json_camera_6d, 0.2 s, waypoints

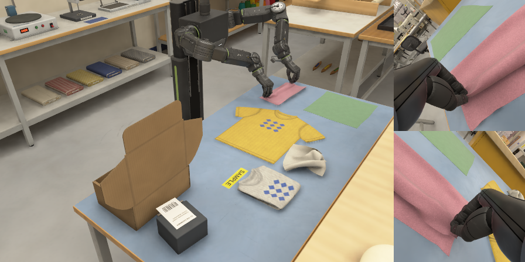R 376 -194 1841, 8 85 51, 69 33 -65, 0, tips 12 32 104, 17 38 104, 4 42 105, -11 38 102, -23 40 92. L 541 -280 1962, 8 85 51, -68 -33 65, 0, tips 10 -31 104, 15 -40 105, 3 -40 105, -11 -38 102, -23 -39 92. Base. Camera 882, -4 -84 -55
{"right": {"position": [0.376, -0.194, 1.841], "rotation": [0.720, -0.404, 0.564, 0.689, 0.327, -0.646], "gripper": 0.000, "thumb": [0.012, 0.032, 0.104], "index": [0.017, 0.038, 0.104], "middle": [0.004, 0.042, 0.105], "ring": [-0.011, 0.038, 0.102], "little": [-0.023, 0.040, 0.092]}, "left": {"position": [0.541, -0.280, 1.962], "rotation": [-0.725, 0.402, -0.560, -0.685, -0.330, 0.650], "gripper": 0.000, "thumb": [0.010, -0.031, 0.104], "index": [0.015, -0.040, 0.105], "middle": [0.003, -0.040, 0.105], "ring": [-0.011, -0.038, 0.102], "little": [-0.023, -0.039, 0.092]}, "base": [0.000, 0.000, 0.000]}

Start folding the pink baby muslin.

{"right": {"position": [0.374, -0.195, 1.843], "rotation": [0.720, -0.404, 0.564, 0.690, 0.328, -0.645], "gripper": 0.000, "thumb": [0.013, 0.033, 0.103], "index": [0.017, 0.045, 0.105], "middle": [0.003, 0.048, 0.105], "ring": [-0.012, 0.048, 0.103], "little": [-0.025, 0.049, 0.093]}, "left": {"position": [0.539, -0.281, 1.964], "rotation": [-0.724, 0.402, -0.560, -0.685, -0.331, 0.649], "gripper": 0.000, "thumb": [0.013, -0.033, 0.102], "index": [0.017, -0.043, 0.104], "middle": [0.003, -0.047, 0.105], "ring": [-0.012, -0.048, 0.103], "little": [-0.025, -0.049, 0.093]}, "base": [0.000, 0.000, 0.000]}
